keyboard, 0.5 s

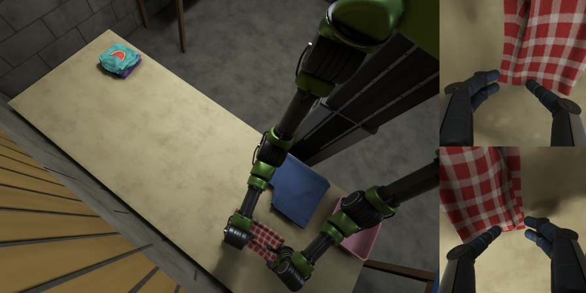R 151 1073 -9, -9 99 -13, -56 -16 -81, 36, tips 0 -27 146, 12 26 147, -12 26 147. L 341 1074 -137, -9 99 -13, 56 16 81, 41, tips 0 29 145, 12 -28 147, -12 -29 147. Base. Camera 1113, 8 93 35, 100 -8 0

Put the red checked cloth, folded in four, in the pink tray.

R> d1 r8 s9 k1 e11 l1 x16 thumb 0 8 -1 index 0 -7 -1 middle 0 -8 -1 L> d6 r9 w19 q11 j3 x15 thumb 0 -7 0 index 0 7 0 middle 0 6 0
